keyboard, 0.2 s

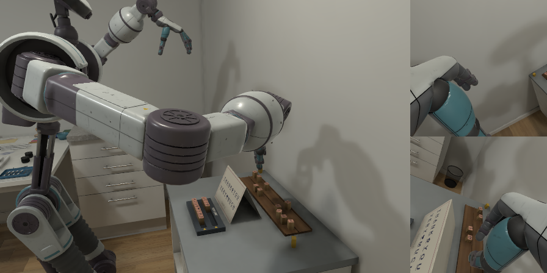R 179 414 1005, -2 100 2, 5 -2 100, 11, tips 22 36 153, 23 81 155, 9 54 93. L -152 35 1559, 0 100 0, -97 0 -22, 119, tips 21 14 152, 30 -130 154, 6 -130 154. Base. Camera 619, -1 30 95, 100 3 0

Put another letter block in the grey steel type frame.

R> d31 f8 e17 x1
